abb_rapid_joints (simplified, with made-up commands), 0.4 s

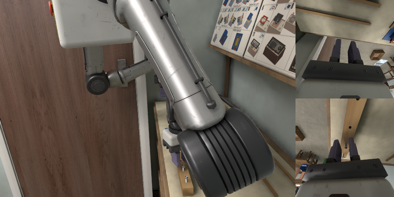R joints 11 45 -74 125 23 -84 -18, 197 -172 69, 0 0 -100, 100 5 0, 22. L joints -7 14 -1 116 15 -108 -11, 343 292 117, 0 0 -100, -31 -95 0, 22. Torso joints 526. Base. Camera -71 -700 489, 29 89 -34, 94 -33 -5
T_ROB_R: MoveAbsJ [11.3,45.0,-73.9,124.8,22.6,-84.1,-17.8], v10, fine, tool0;
T_ROB_R: g_MoveTo 22.2;
T_ROB_L: MoveAbsJ [-7.2,14.3,-1.1,116.0,14.6,-107.7,-10.6], v10, fine, tool0;
T_ROB_L: g_MoveTo 21.9;
Set_torso [525.8];
Set_base [0.0,0.0,0.0];

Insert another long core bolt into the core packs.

T_ROB_R: MoveAbsJ [11.3,44.7,-74.0,123.7,22.5,-83.4,-18.1], v20, fine, tool0;
T_ROB_R: g_MoveTo 7.2;
Set_base [0.1,0.2,0.0];
